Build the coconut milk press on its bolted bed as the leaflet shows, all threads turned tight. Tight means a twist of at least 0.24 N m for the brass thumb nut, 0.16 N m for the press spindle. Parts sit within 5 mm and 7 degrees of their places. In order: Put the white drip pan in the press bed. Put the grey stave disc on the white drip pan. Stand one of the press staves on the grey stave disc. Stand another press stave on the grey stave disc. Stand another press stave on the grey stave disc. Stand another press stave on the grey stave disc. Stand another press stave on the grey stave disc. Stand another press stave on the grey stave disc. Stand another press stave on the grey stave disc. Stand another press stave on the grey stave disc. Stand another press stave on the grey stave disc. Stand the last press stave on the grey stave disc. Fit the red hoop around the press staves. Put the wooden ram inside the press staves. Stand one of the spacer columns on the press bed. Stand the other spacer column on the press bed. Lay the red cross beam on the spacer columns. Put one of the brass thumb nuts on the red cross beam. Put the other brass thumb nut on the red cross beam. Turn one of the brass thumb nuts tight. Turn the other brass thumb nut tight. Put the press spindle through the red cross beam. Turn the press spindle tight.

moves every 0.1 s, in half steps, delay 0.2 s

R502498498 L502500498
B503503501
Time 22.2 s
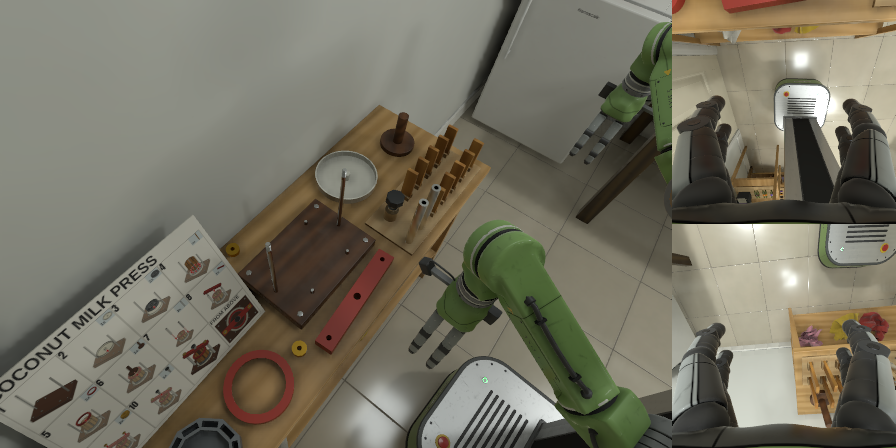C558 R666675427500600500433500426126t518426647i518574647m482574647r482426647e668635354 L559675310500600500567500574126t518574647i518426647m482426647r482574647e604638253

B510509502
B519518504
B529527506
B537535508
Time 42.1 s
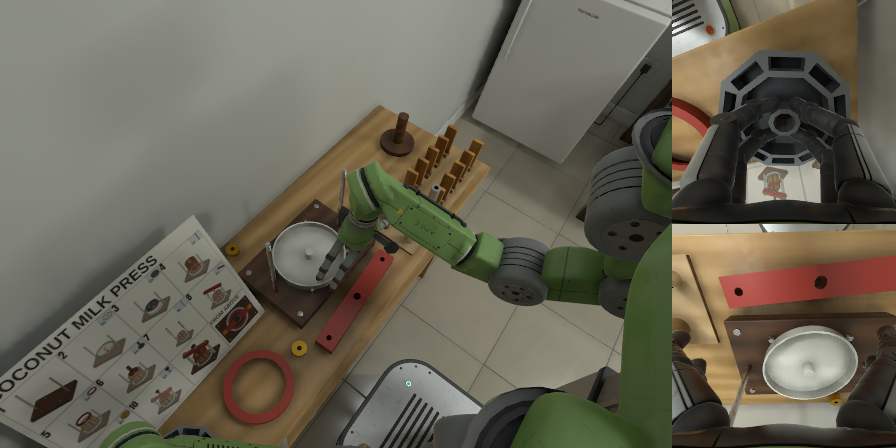C558 R523708364496600501439499421126t519400627i518601630m482601630r482401631e592663331 L444720257500600500416500445009t519512645i518488645m482488645r482513645e518676250

R537474601e493494516 L552466594r500477488e522484518
R535472601504500501500 L557468591t499486493m501521489
R535470601504500501500 L562470587
R535472601504500501500 L568474584
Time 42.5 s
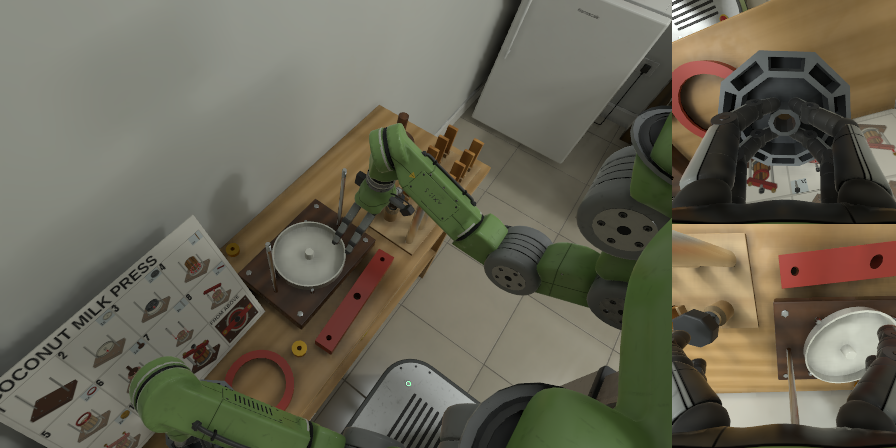C558 R530703384494600502439498421126t519400627i518601630m482601630r482401631e592661335 L453712277500600499416499445008t519512645i518488645m482489645r482512645e522674254

R537470601505502503500 L572474581m501521489
R538470598 L573476581
R542470596504500501500 L575478579
R543472591504500501500 L579482578502498498500i501523488m501522489r501477488
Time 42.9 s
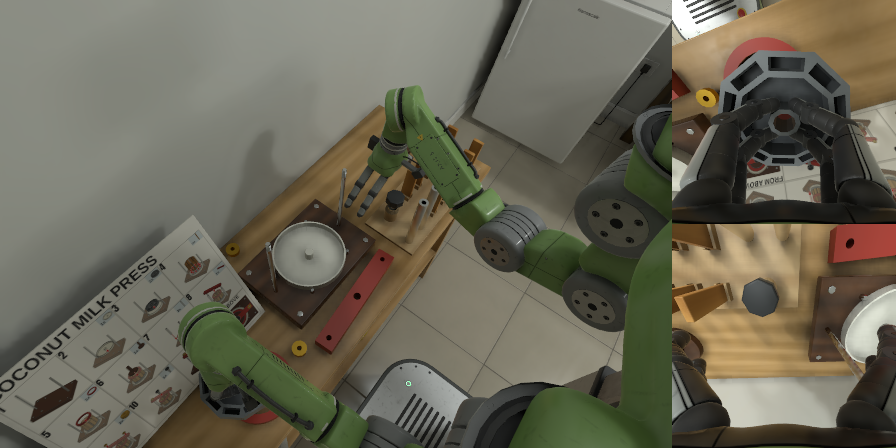C558 R537697406493600504439499421126t519400627i518601630m482601630r482401631e588657344 L466707295499600499417499445008t519512645i518488645m482489645r482512645e527672257

R543476581504500501500 L579484576
R537484562504500501500 L579488578
R528490539 L575488579
R516494519 L573492581
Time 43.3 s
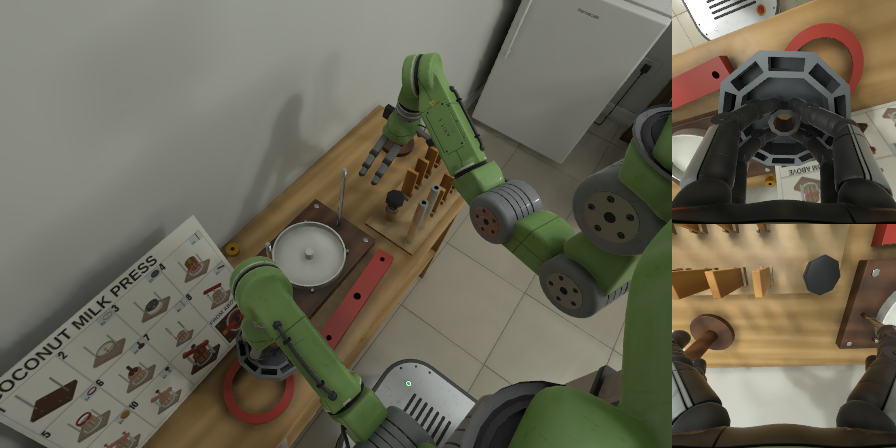C558 R545692424492600505439499421126t519400627i518601630m482601630r482401631e586653355 L482704311500600499417499444008t519512645i518488645m482489645r482512645e531670259

L568494586
Re501488496 L559498592
L548500596
L533502602
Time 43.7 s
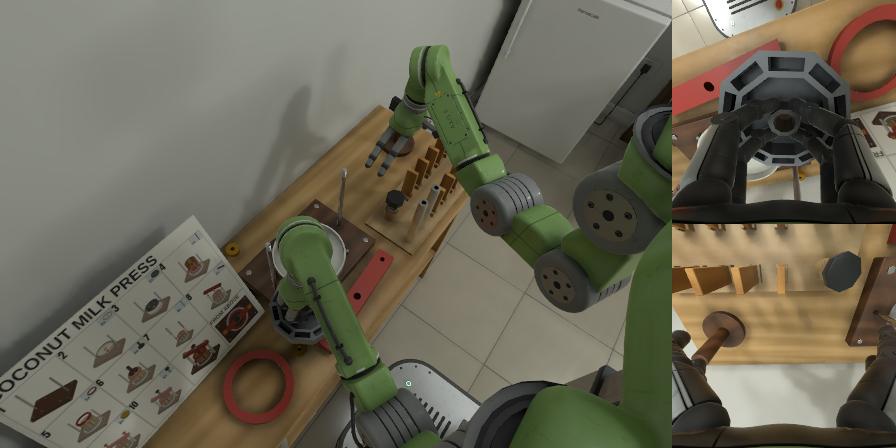C558 R548691428491599506439500421126t519400627i518601630m482601630r482401631e587652358 L497703329500600499417499444008t519512645i518488645m482489645r482512645e532668265

L515506605
L493508606i501522488m501521489r501477488
L477508600i501522488m501521489r501477488
L470506582i501522488m501521489r501477488
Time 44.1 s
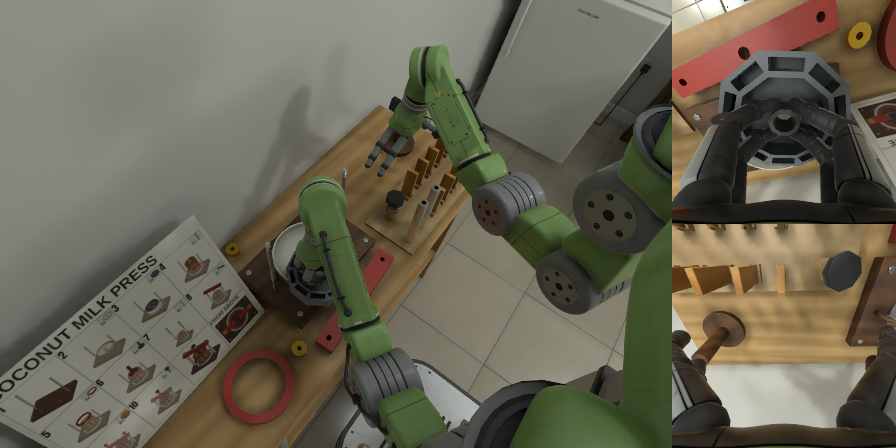C558 R548691428492599507439500421126t519400627i518601630m482601630r482401631e587650358 L502705351500600499417500444008t519512645i518488645m482489645r482512645e529668281

L471508557t499485493i501523489m501522489r501476488
L478512531i501523488m501522489r501476488
L488516511i501523488m501522489r501476488
L496512499i501523488m501521489r501476488
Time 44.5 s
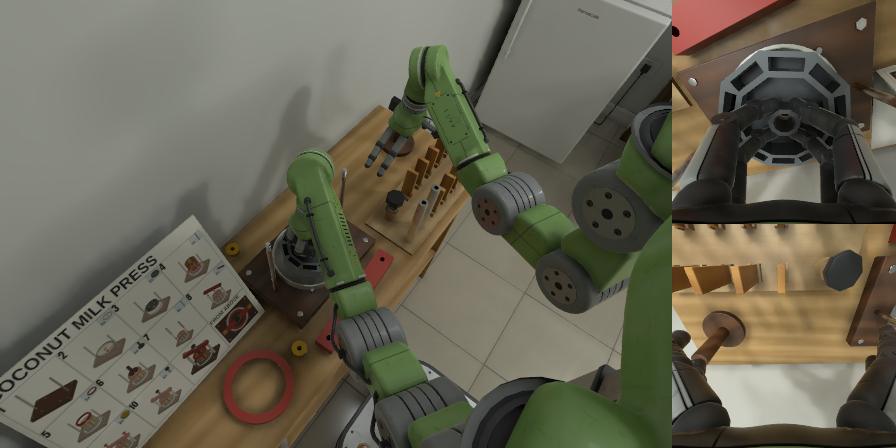C558 R548691428492599507439500421126t519400627i518601630m482601630r482401631e587650357 L496708367501600499417500444008t519512645i518488645m482489645r482512645e523664298

Lt499486493i501522489m501521489r501477488
Li501522489m501521489r501477488
Li501522489m501521490r501477489
Li501522488m501521489r501477488
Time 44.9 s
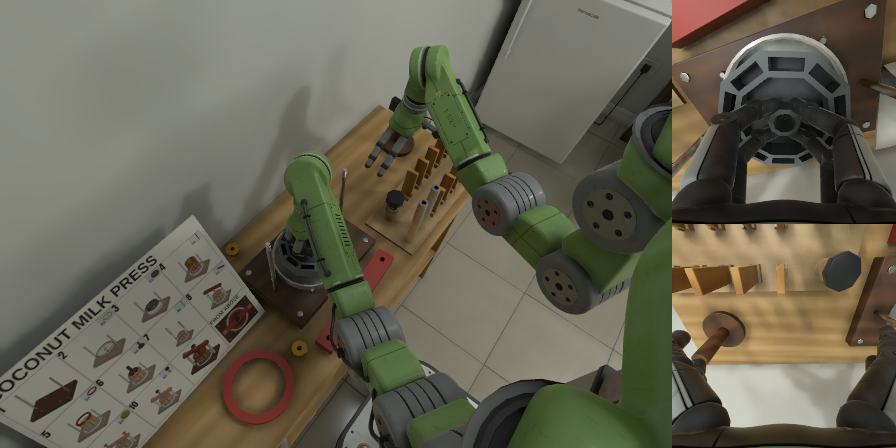C558 R548691428492599507439500421126t519400627i518601630m482601630r482401631e587650357 L496710368500600500417500444008t519512645i518488645m482489645r482512645e523664297

Li502522488m502521489r502477488
L500496498i502522489m502521489r502477488
Li502522489m502521489r502477488
R499498496 Li502522489m502521489r502476488
Lt498486493i502522489m502521489r502476488
Li502522489m502521489r502476488
Li502522489m502521489r502477488
Li502522489m502521489r502477488
Li502522489m502521489r502477488
Rt500507506i500494504m500495503r500507504 Li502523489m502522489r502476488
Rt500512511i500488508m500489507r500512508 L501500496500498502500i502523489m502522489r502476488
Rt500513510i500487508m500488507r500513508 L501502496i502523488m502522489r502476488
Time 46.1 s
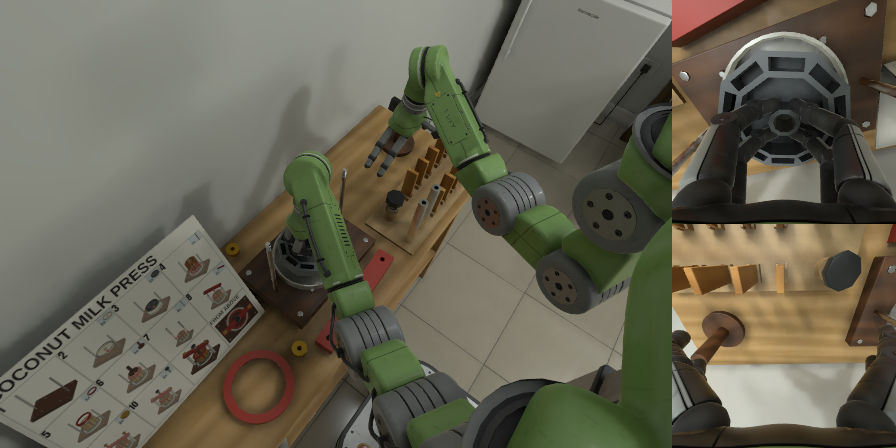C558 R548691428492599507439500421126t519400627i518601630m482601630r482401631e587650358 L496710368500600500417500444008t519512645i518488645m482489645r482512645e523664297

Rt500512509i500489507m500489507r500511508 L501506496i502522488m502521489r502477488
Rt500512508i500491506m500491506r500511507 L500506498i502522488m502521489r502477488
Rt500510506i500488507m500488507r500512507 L500508498i502522488m502521489r502477488
Rt500509505i500488507m500487507r500513505 L500508498i502522489m502521489r502477488
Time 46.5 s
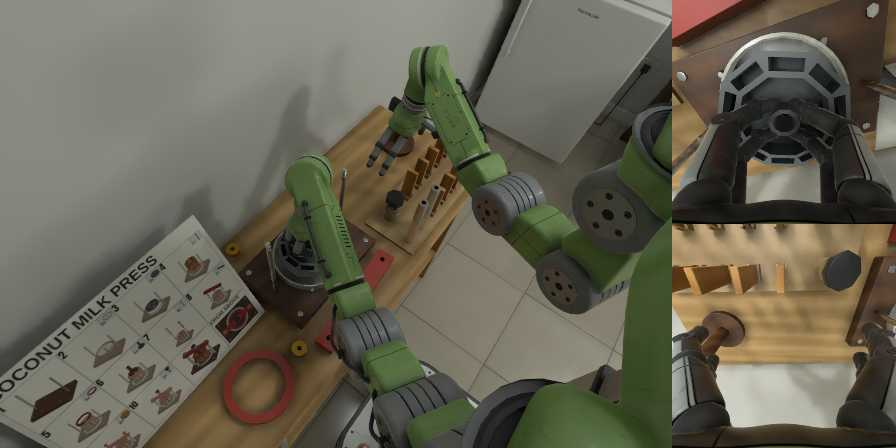C558 R548691428492599507439500421126t519414639i518588638m482588638r482414639e587650358 L496711367500600500417500444008t519512645i518488645m482489645r482512645e523665297

Rt500508503i500488505m500488505r500512503 L502508498i502522489m502521489r502477488
Rt500506501i500489502m500490502r500510501 L502508498i502522489m502521489r502477488
Rt500505500i500489501m500490501r500511500 L501510496i502522489m502521489r502477488
Rt500504500i500488500m500488501r500512500 L499510496i502522489m502521489r502477488
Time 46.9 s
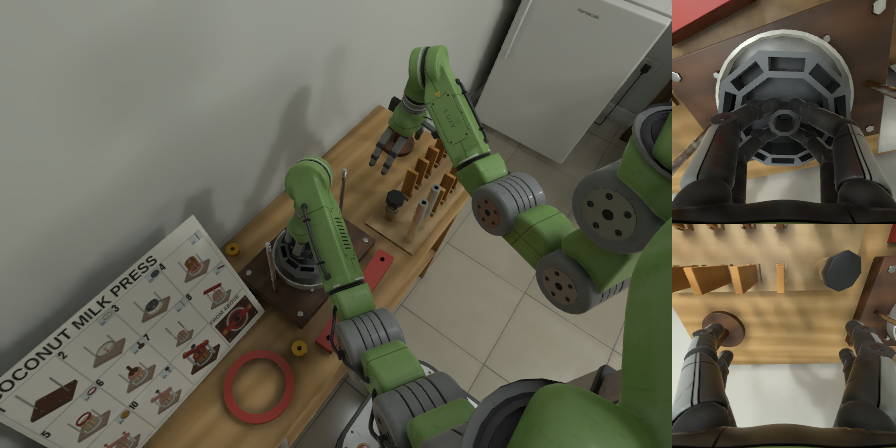C558 R548691428492599507439500421126t519427646i518575646m482575645r482429646e587650358 L496713368500600500417500444008t519512645i518488645m482489645r482512645e523666297

Rt500506500i500488500m500487500r500512500 L500508498502500500500i502522489m502521489r502477488
Rt500510500i500489500m500488500r500512500 L500508498i502522489m502521489r502477488
Rt500510500i500488500m500489500r500512500 L499508496i502522489m502521489r502477488
Rt500509500i500488500m500488500r500512500 L501508496i502522489m502521489r502477488
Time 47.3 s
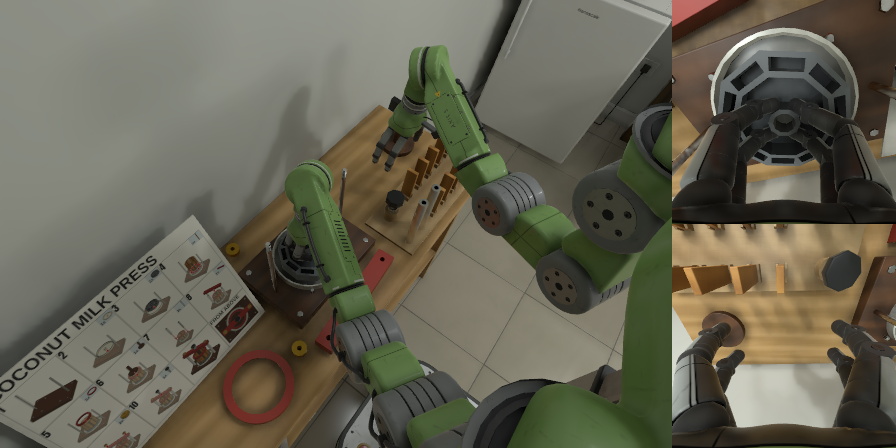C558 R548691428492599507439500421109t519434647i518559647m482560647r482443646e587650358 L496716368500600500417500444008t519512645i518488645m482489645r482512645e523666296

Rt500508500i500488500m500488500r500512500 L502504498i502522489m502521489r502477488
Rt500508500i500488500m500488500r500512500 Li502522489m502521489r502477488
Rt500509500i500488500m500488500r500512500 Li502522489m502521489r502477488
Rt500510500i500488500m500488500r500512500 Li502522489m502521489r502476488
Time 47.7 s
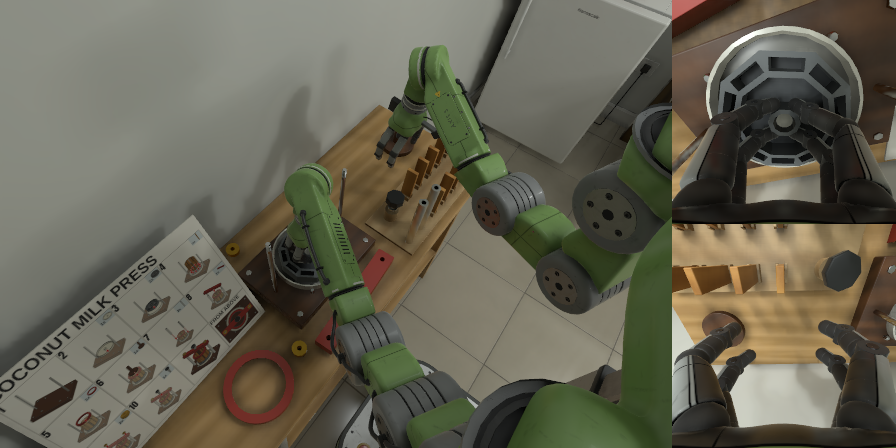C558 R548691428492599507439500421083t519446647i518545647m482545647r482458646e587650358 L496718368500600500417500444008t519512645i518488645m482489645r482512645e524667296

Rt500510500i500488500m500488500r500512500 Li502522489m502521489r502476488
Rt500510500i500488500m500488500r500512500 Li502522489m502521489r502476488
Rt500512500i500488500m500488500r500511500 Li502522489m502521489r502477488
Rt500512500i500495500m500489500r500505500 Li502522489m502521489r502477488
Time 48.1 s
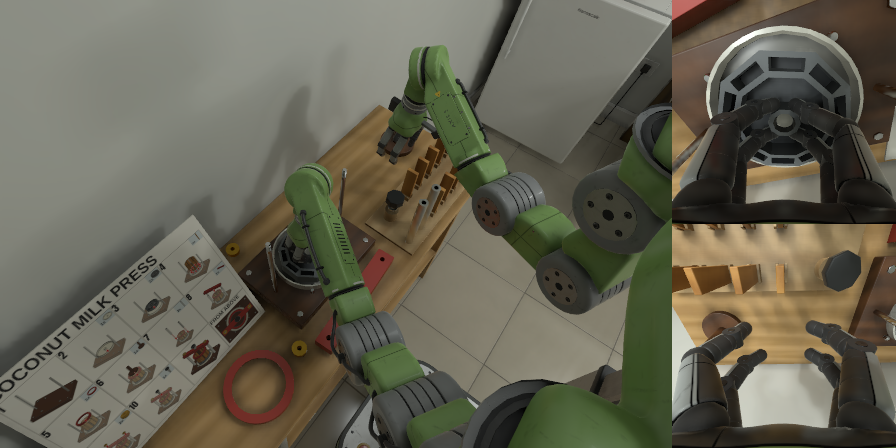C558 R548691428492599507439500421056t519458647i518531647m482531647r482472647e587650358 L496718368500600500417500444008t519512645i518488645m482489645r482512645e524667296

Rt500512500i500494500m500495500r500504500 Li502522489m502521489r502477488
Rt500513500m500496500 Li502522489m502521489r502476488
Rt500504499i500493498m500494498r500507498 Li502522489m502521489r502476488
Rt500512495i500480492m500480492r500519492 Li502522489m502521489r502476488
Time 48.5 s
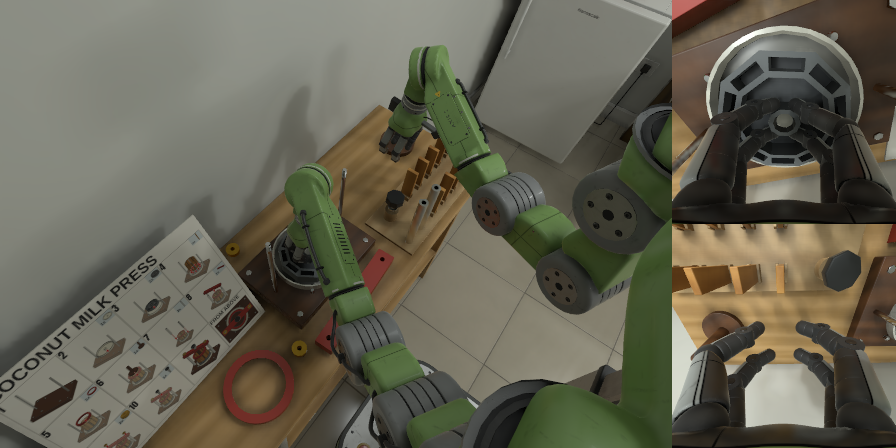C558 R548691428492599507439500421032t519473647i518521647m482519647r482482647e587650358 L496718368500600500417500444008t519512645i518488645m482489645r482512645e524667296

Rt500502500i500499500m500499500r500501500 Lt499491496i501514494m501513494r501485493
Rt500509498i500491497m500492497r500508497 L500498498t500498499i500503499m500502499r500497499
Rt500498503i500510504m500510504r500490504 Lt500501500i500499500m500499500r500501500
L500498498t500501500i500499500m500499500r500501500
